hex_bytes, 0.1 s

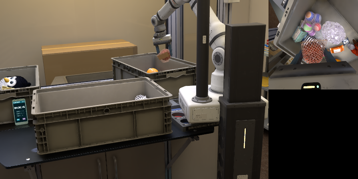R 183 370 2024, 19 98 4, -93 16 33, 68. Base. Camera 626, -1 28 96, 100 5 0

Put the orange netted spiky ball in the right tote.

6EA8048678067E981677F800800800
